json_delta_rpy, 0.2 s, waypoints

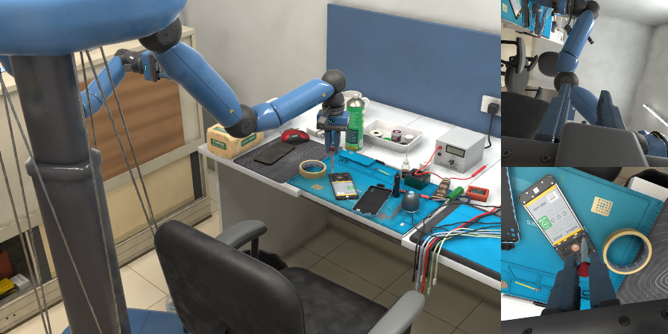R 398 -628 876, 0 -1 -100, 10 100 -1, 16. L 473 -112 1097, -35 -94 -1, -1 0 100, 35. Base. Camera -1325 -737 1774, 85 19 -49, 19 -98 -4

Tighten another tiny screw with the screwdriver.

{"right": {"position": {"x": -1.1, "y": -1.3, "z": -4.3}, "rotation": {"roll": 0.3, "pitch": -0.1, "yaw": -26.5}, "grip": 0.00}, "left": {"position": {"x": 0.4, "y": -0.7, "z": -0.1}}, "base": {"forward": -0.1, "left": 0.0, "turn_left": 0.0}}
